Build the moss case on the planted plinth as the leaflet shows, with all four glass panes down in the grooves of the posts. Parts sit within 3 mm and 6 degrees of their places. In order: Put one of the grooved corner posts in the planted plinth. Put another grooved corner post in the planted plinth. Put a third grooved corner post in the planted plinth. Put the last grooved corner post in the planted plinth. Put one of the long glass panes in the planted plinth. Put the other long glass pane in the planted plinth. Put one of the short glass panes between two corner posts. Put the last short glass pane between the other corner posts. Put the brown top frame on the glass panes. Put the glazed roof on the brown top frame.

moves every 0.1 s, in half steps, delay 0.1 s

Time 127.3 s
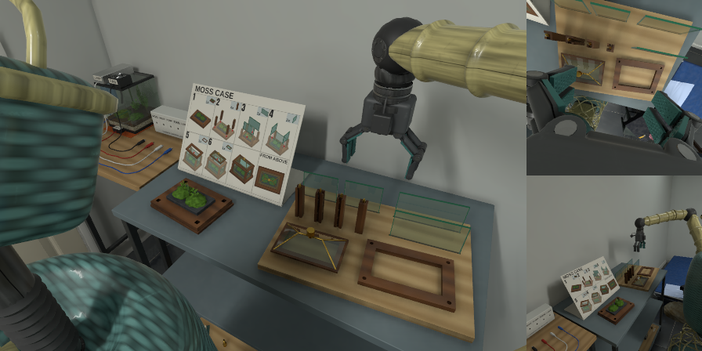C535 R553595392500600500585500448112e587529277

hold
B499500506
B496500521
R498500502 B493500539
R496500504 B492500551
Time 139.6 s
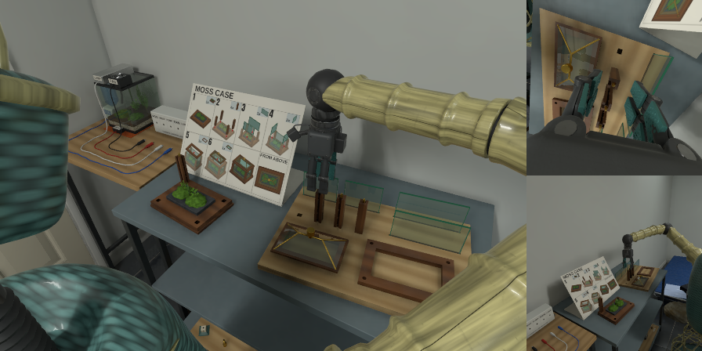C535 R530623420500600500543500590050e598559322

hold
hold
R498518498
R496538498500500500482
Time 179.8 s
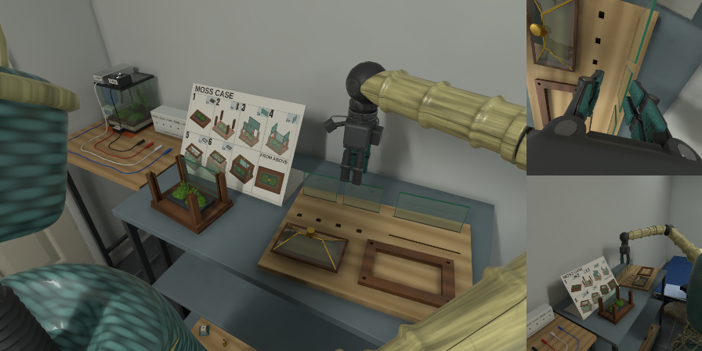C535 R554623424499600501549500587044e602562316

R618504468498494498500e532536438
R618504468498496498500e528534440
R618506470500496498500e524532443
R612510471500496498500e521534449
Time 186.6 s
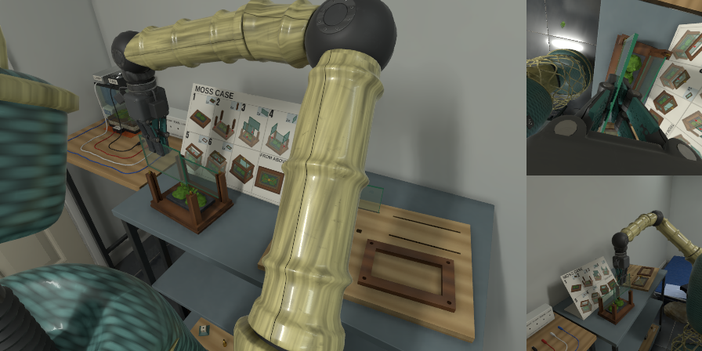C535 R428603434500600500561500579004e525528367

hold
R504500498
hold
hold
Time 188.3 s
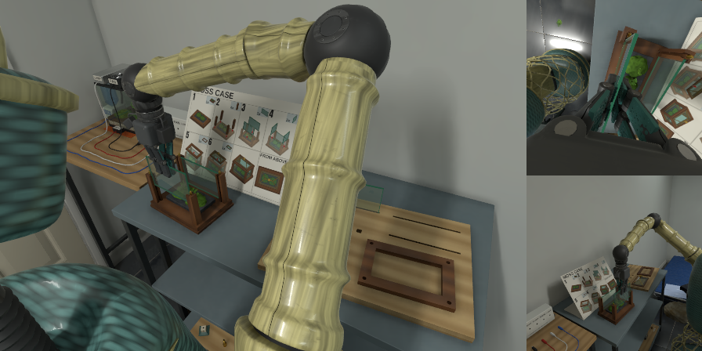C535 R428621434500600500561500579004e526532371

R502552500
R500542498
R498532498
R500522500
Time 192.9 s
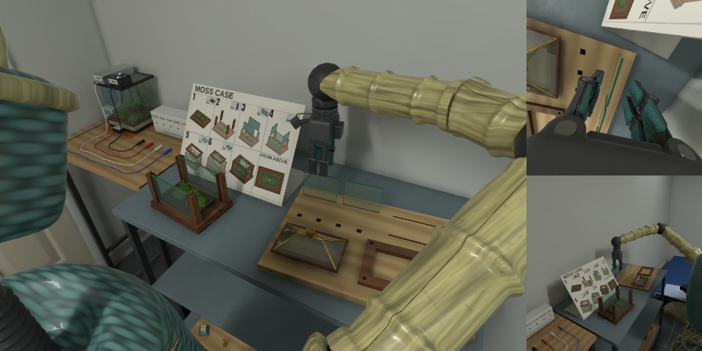C535 R533628442500600500543500590044e589556337

R498536498
R498554498
R500556500e507524511
R500540500e507522509
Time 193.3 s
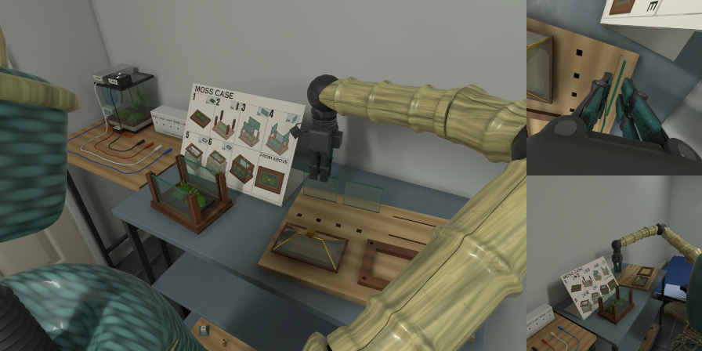C535 R533636442500600500543500590018e590557338

R500518500
R498504500
hold
R498500500500500500482
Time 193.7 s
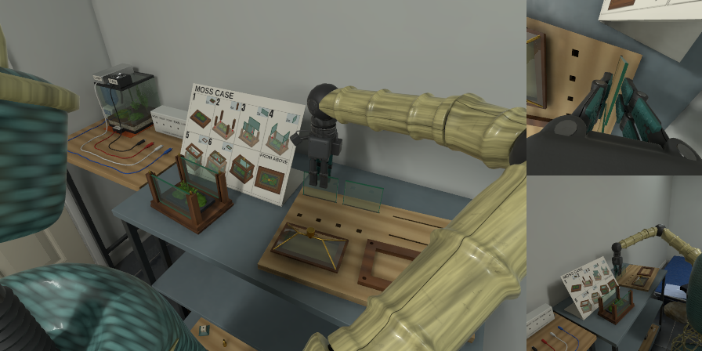C535 R533640442500600500543500590018e591560339

hold
hold
hold
R500498500
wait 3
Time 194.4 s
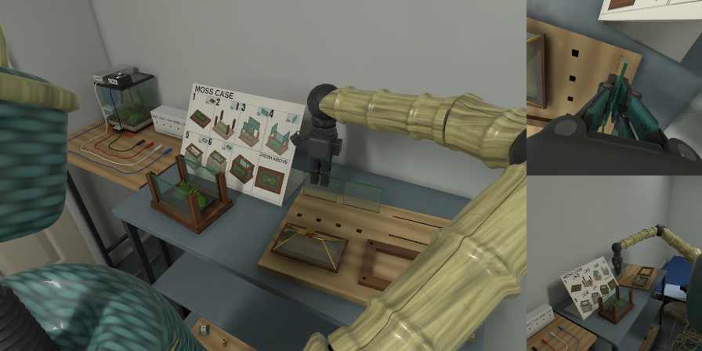C535 R533640442500600500543500590004e591560339

R498476500
R498448500
R494418500500502500500e489470489
R488402501500506498500e483464491
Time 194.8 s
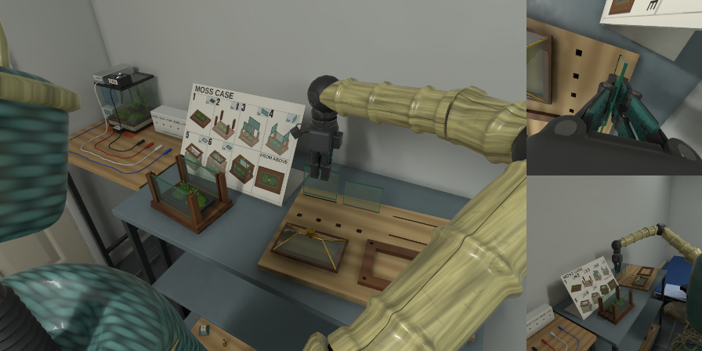C535 R533635442500600500543500590004e590558338

R470394504500512500500e470454498
R449394507500522500500e457446507
R423408511500534500500e445442520
R403430512498542500500e432442532
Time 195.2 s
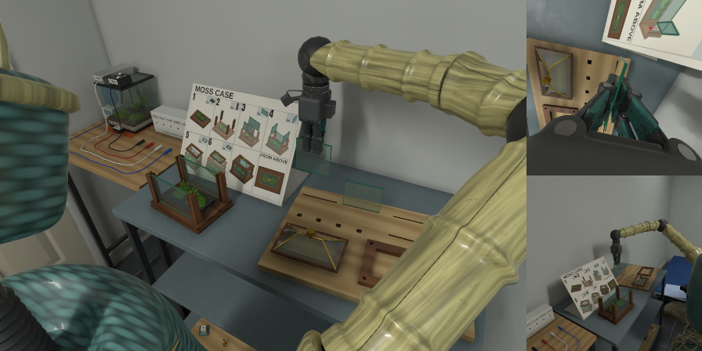C535 R525610444500600500555500584004e584548338

R389458515498548500500e423446537
R381478516500552500500e419452541
R379488516502556500500e417454541
R377492514500556500500e413456540
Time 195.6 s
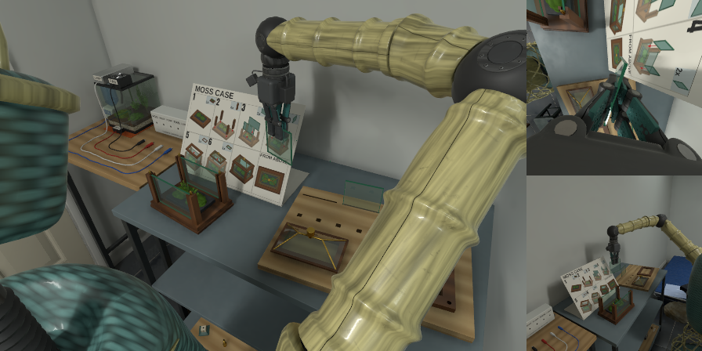C535 R501602447500600500581500558004e568537346

R377494514500554500500e407460538
R377496516500554500500e401462536
R377494516502556502500e398466533
R377494516502556500500e396468529
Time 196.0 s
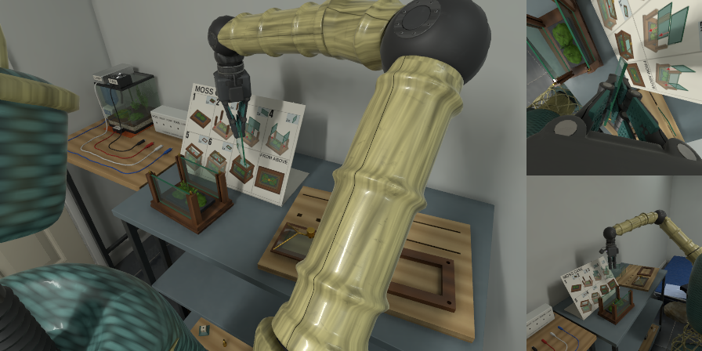C535 R474601451501600499598500520004e547528354

R379494516502554500500e392472527
R379494516502554500500e388476525
R379494514502556502500e386480521
R381496514500556502500e385486518
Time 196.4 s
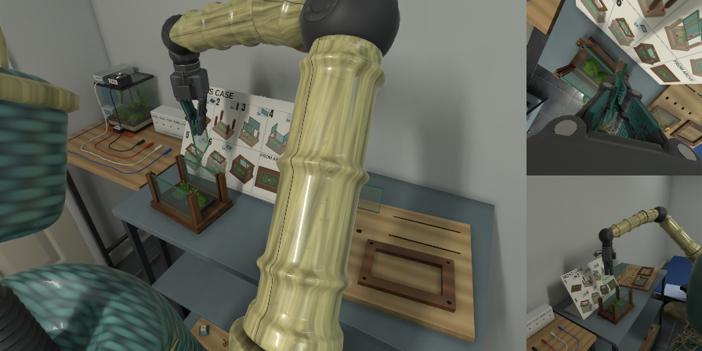C535 R447599454501600500598499479004e523521361

R385500516500552500500e387494519
R393506515502548500500e397500515
R421516509502536500500
R456522505502520502500
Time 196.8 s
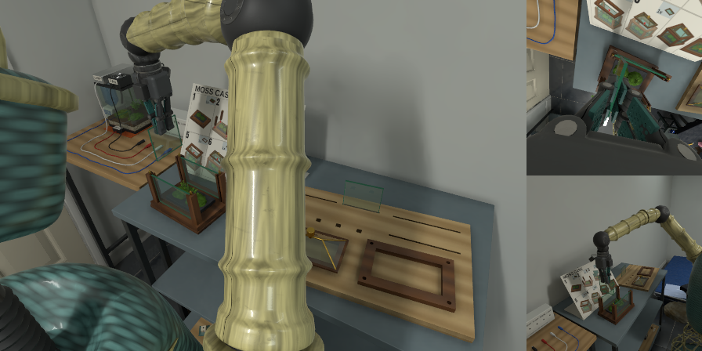C535 R423600458501600500583499444004e499520365

R482516503502508502500
hold
hold
hold
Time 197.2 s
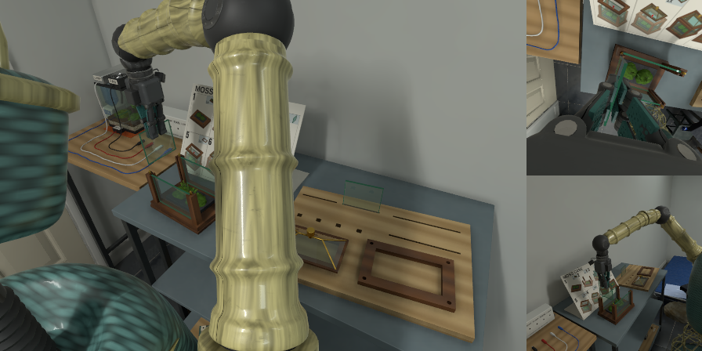C535 R419603458500600500580500439004e493521366

hold
R502500500
R504500500
hold
R502500500
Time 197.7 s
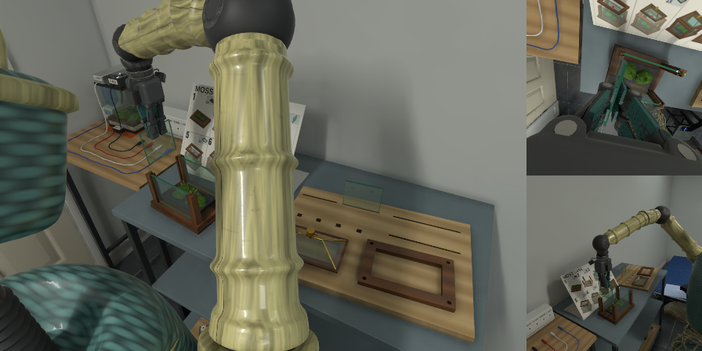C535 R420603458500600500580500440004e493520366

hold
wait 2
R500508498500500502500
R500518498502500504500
R502526498
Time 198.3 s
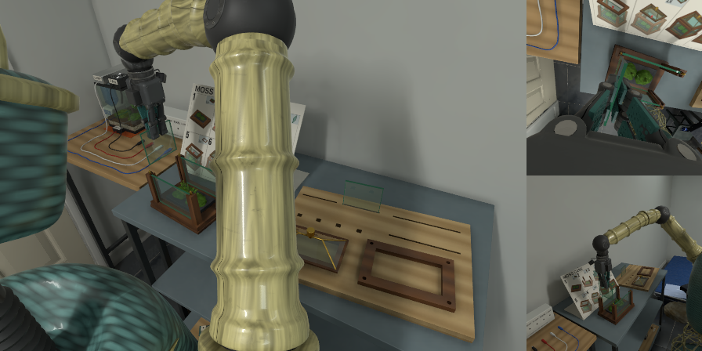C535 R420604458500600500580500440004e494521366

R502530498
R500528500
R500524500
R500528500e505508510
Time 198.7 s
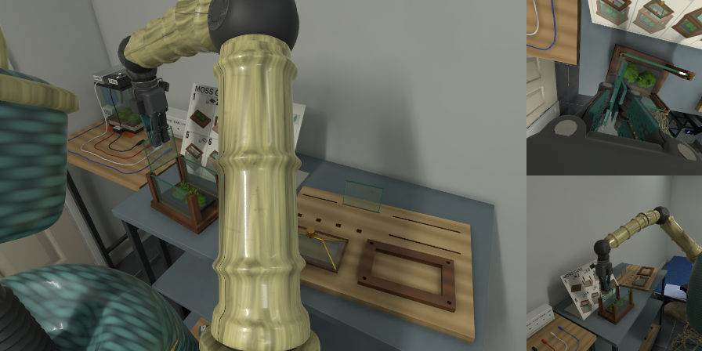C535 R420609458498600501580502440004e494521367

R500536498e505510512
R500546500e501512512
R500554500e497516514
R500558500e497516516
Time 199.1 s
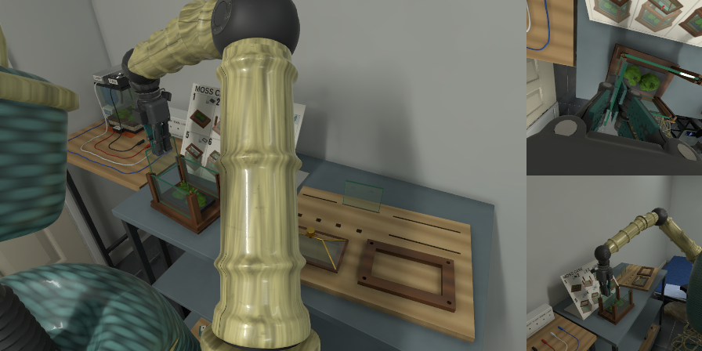C535 R420618458498600501580502440004e495524370

R500558500e497516516
R498552500e495514514
R500544498e495514512
R500532498e499510508
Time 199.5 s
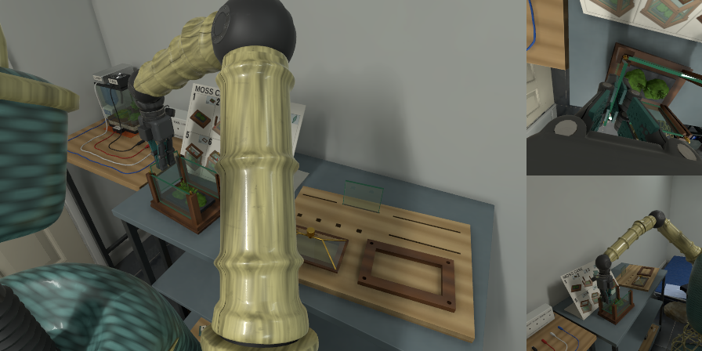C535 R420631458498600501580502440004e494527373

R500522500
R500510500
hold
hold
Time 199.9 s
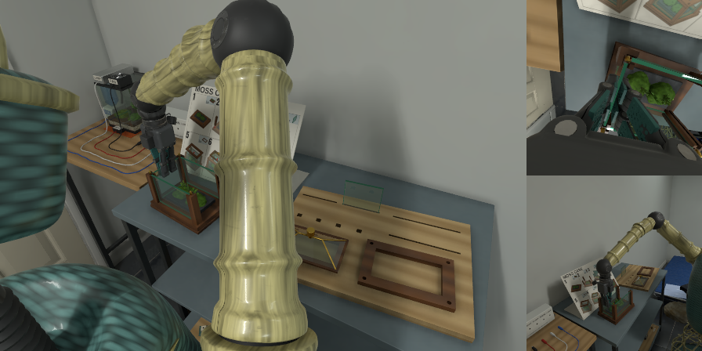C535 R420635458499600501580502440004e493529375

R500504500500500500520
hold
hold
hold
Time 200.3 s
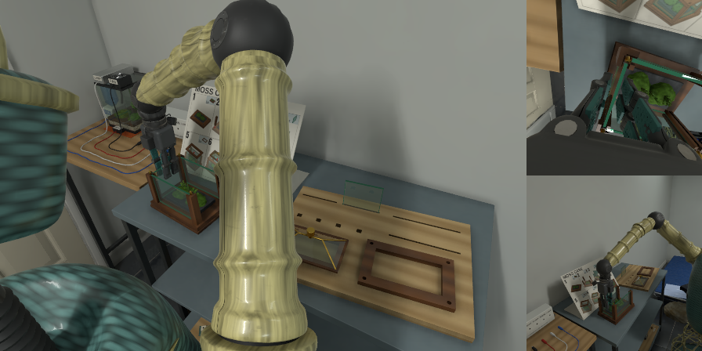C535 R420636458499600501580502440026e493529375

hold
hold
R500482500
R500452500
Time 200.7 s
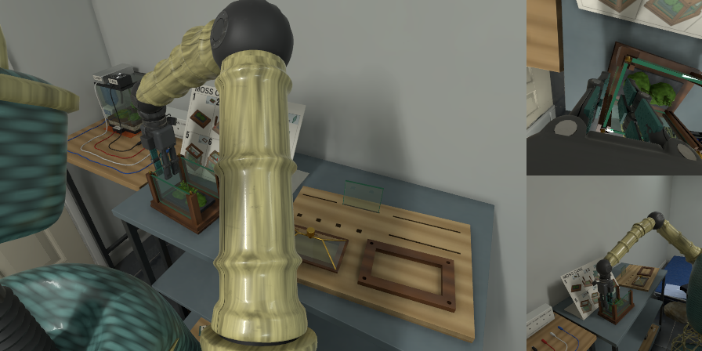C535 R420636458499600501580502440026e493529375

R520430495500492500500e528476478
R557428488500480500500e564476472
R593448484500468500500e594480470
R614472479500458500500e612492471
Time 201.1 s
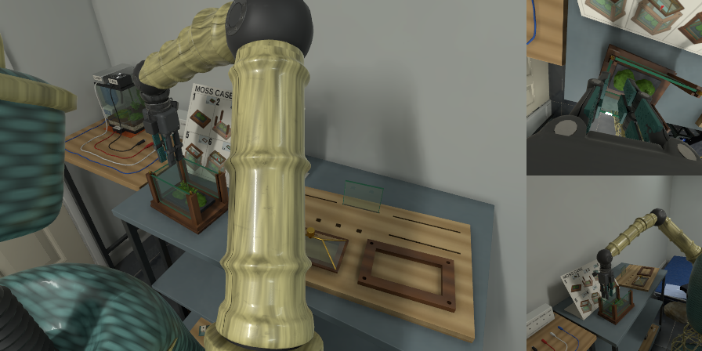C535 R428622456498600502585502448026e500524370

R624492476500454498500e620502472
R630502474498452498500e622510470
R632504475498452498518e620514468
R632504475500452498500e619520462
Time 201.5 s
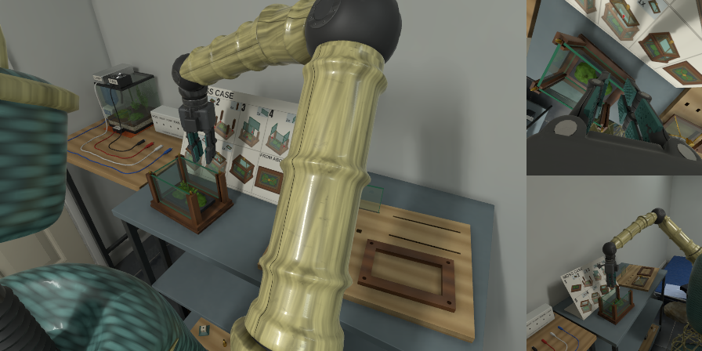C535 R452620452498600502597502475026e525524363

R632506475500452498500e615526457
R630506474498454498500e611530457
R630506476498454498500e607534455
R630504476498452498500e601536451
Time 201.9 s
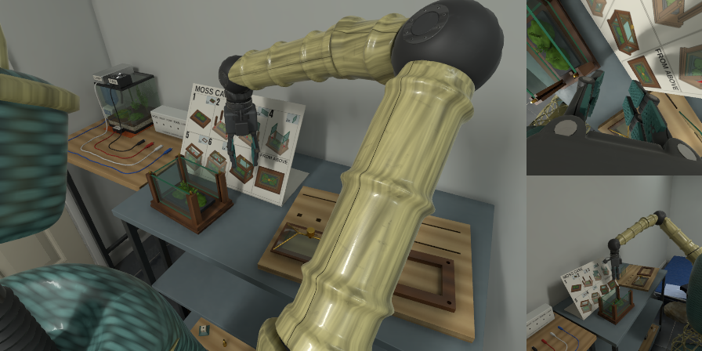C535 R483621445498600501599501515044e551529354

R630504474500452498500e598540446
R630504474500454498500e592542444
R630506476498454498500e586544442
R630506476498452498500e580546441
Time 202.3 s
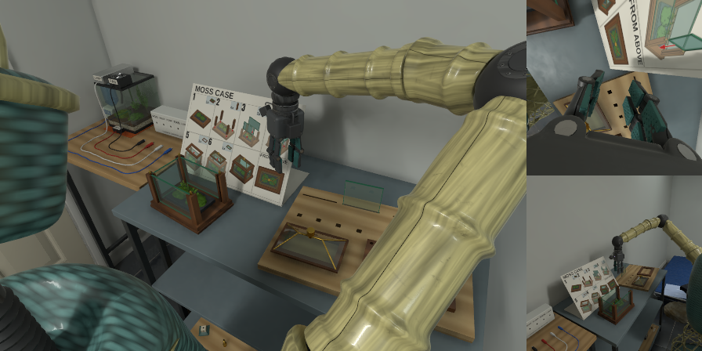C535 R512622439499600501588501548044e573538341

R630504476500452498500e576546439
R630504476500452498500e570546438
R628508476498454498500e562546442
R624512478498456496500e556548446
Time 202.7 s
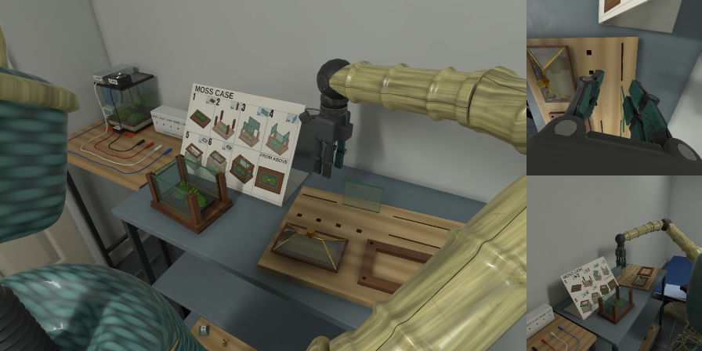C535 R540623434499600501565500576044e589548328

R603516481500462498500
R573520487500472498500
R543518493500484498500
R516510497498494498500
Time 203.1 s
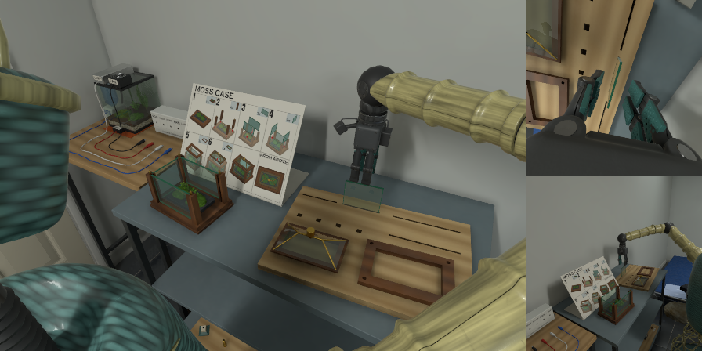C535 R560627430499600500544500590044e599557317

hold
hold
hold
hold
R496498502
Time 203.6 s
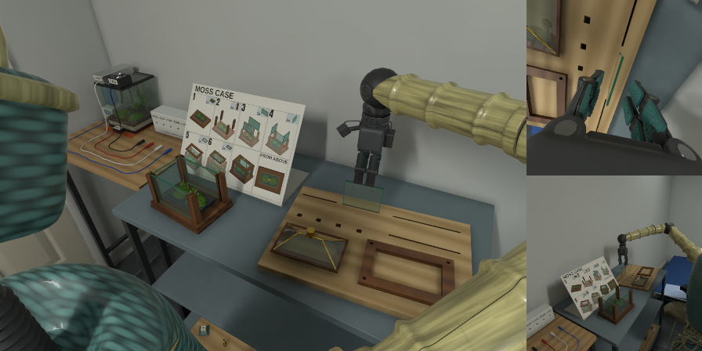C535 R561628430500600500543500590044e600558317

R494498504
hold
hold
hold
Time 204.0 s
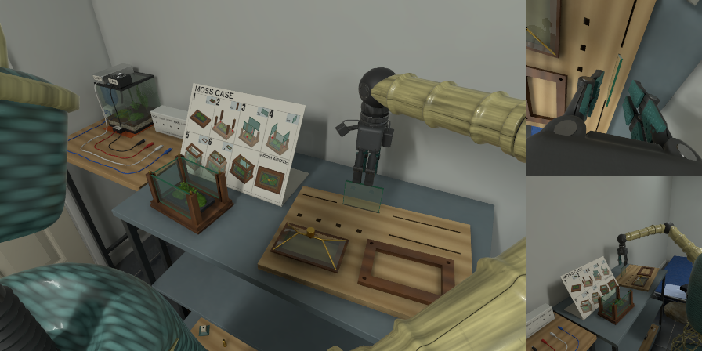C535 R560628430500600500543500590044e599557317

R498526498500500500474
R496550498e510522505
R498558500
R502548500
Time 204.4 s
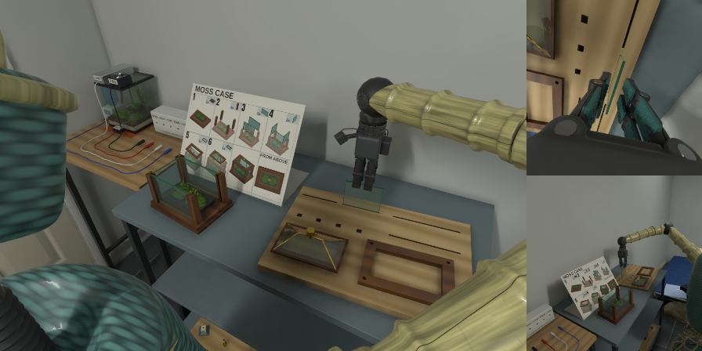C535 R560635430500600499543500590018e600559318

R500528498
hold
hold
R498498500500500500482
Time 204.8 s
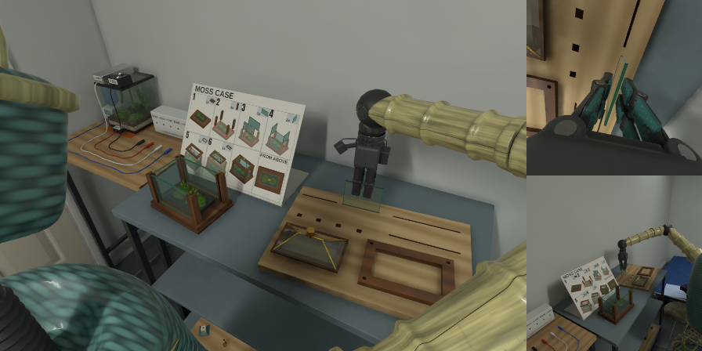C535 R560640430500600500543500590018e601562319

hold
hold
hold
hold
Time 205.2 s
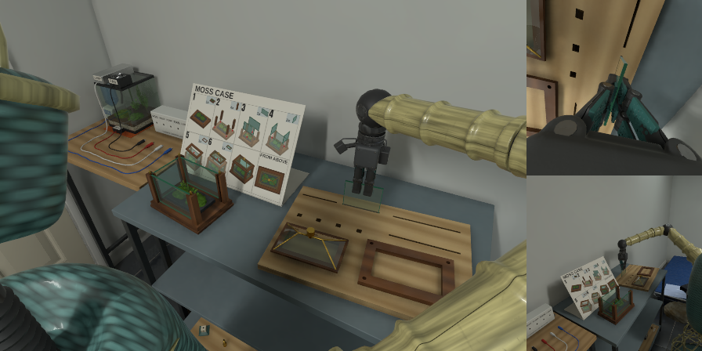C535 R560640430500600500543500590003e601562319

hold
R500476500
R494450500500502500500
R464434500502516500500e484470501
R430432501500532500500e471458512
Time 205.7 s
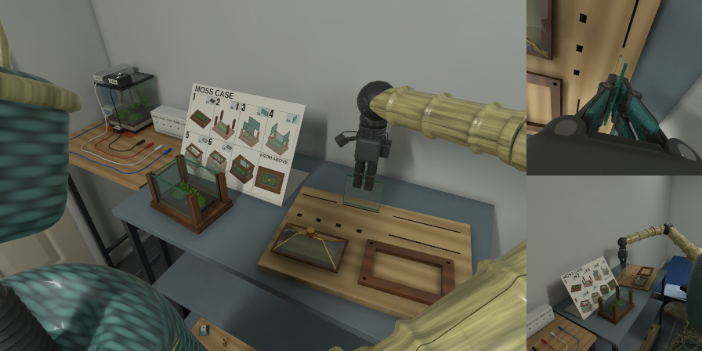C535 R559633430500600500545500589004e600560318

R402440502498544498500e456444527
R386450502498554500500e448438533
R378458502500558500500e439436536
R376462502500560500500e434436536
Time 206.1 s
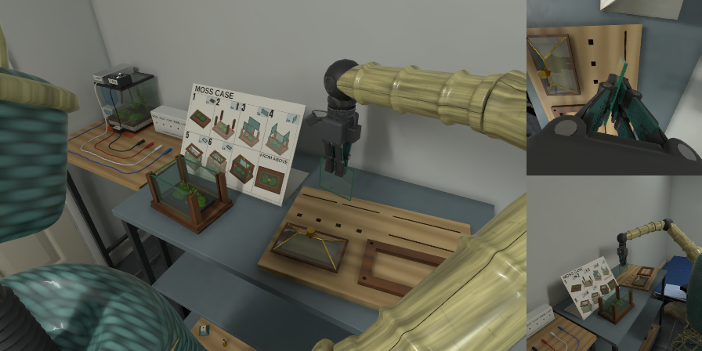C535 R537621430500600500573500568004e592548323

R374466502500560502500e430436535
R374464502500560502500e424434535
R376464502500560500500e416434533
R376466502500560500500e408436530
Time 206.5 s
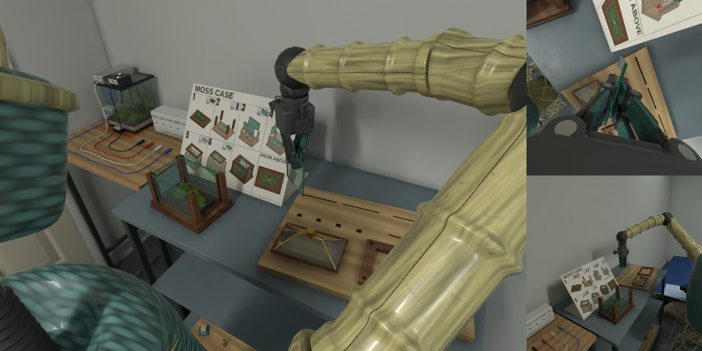C535 R510613431501600500596500529004e576534331

R373466504500560502500e402438528
R374464502500560502500e398440523
R374464502502560500500e394442521
R376466502502560500500e389446517
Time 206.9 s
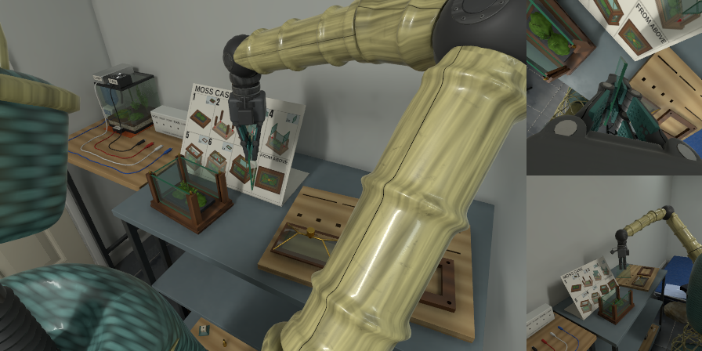C535 R483606432501600499599499485004e555520337

R380472502500558502500e387452513
R388480503500554502500e393460511
R416496502502542502500e419474509
R448512503502526502500e451488509
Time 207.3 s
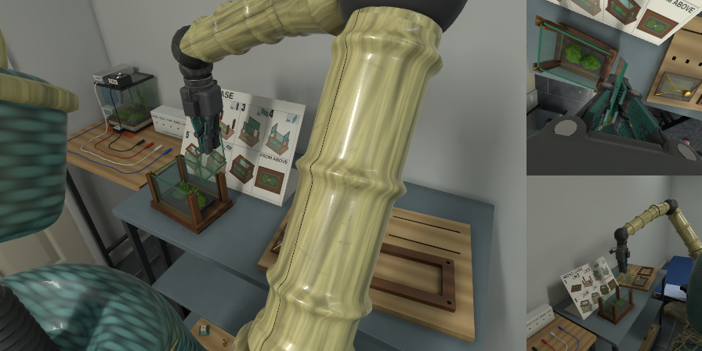C535 R458601432501600500584499446004e530510341

R480512501500512502500e480498507
R494504502
hold
hold
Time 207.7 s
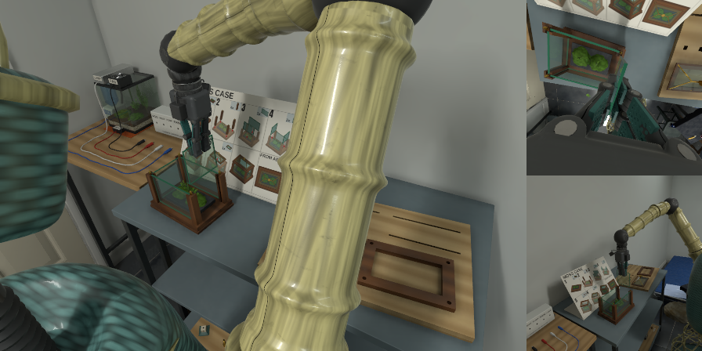C535 R454603432500600500579500439004e524508342

hold
hold
R504498498
hold
hold
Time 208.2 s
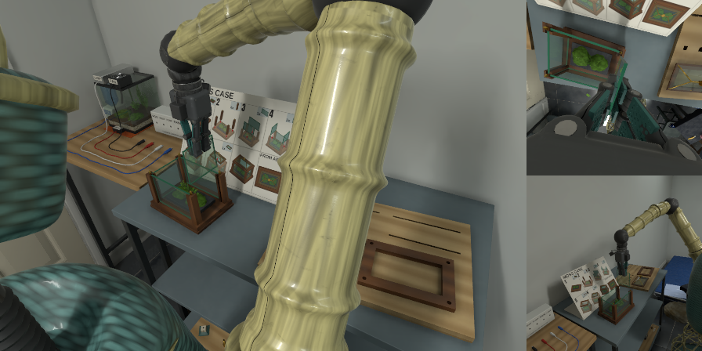C535 R454603432500600500580500440004e524508342

R500500500
R500500500
hold
R500504500
R500514500
R500524498502500502500
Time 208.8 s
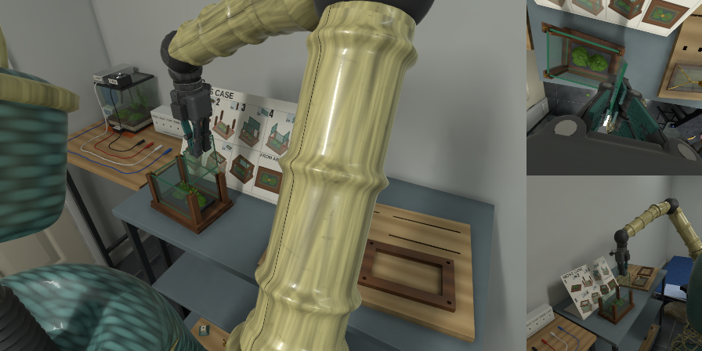C535 R454603432500600500580500440004e524508342

R500528498
R500528500
R500526500e501508512
R500526500e503508512
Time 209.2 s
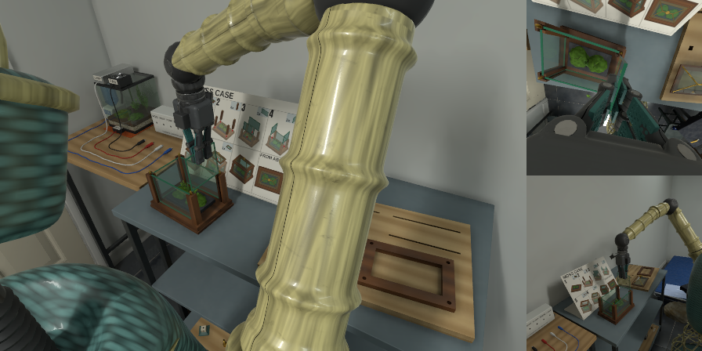C535 R454609432499600501580501439004e524509343

R500530500e499508514
R500540500e497510516
R498552500e495512520
R500558498e492514524
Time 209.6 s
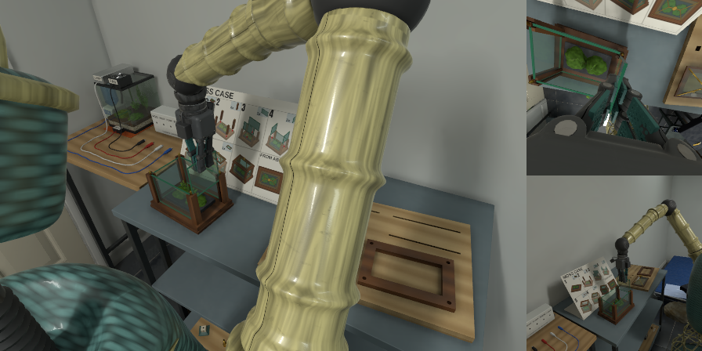C535 R454616432499600501580501440004e524511346

R500558498e492514524
R500554500e492514524
R500550500e493512522
R500538500e493510518
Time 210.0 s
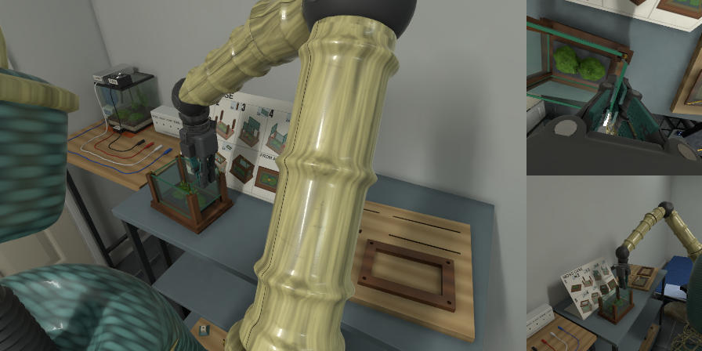C535 R454629432499600501580501439004e523514351

R500528498e493508512
R500516498e495506508
hold
hold
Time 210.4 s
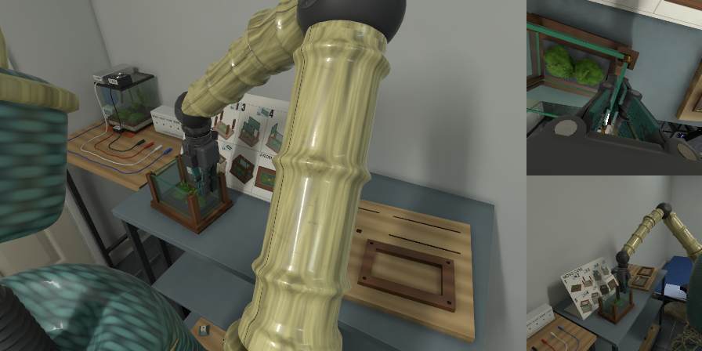C535 R454635432499600501580501439004e522515354

R500504500498500500520
hold
R500502500
hold
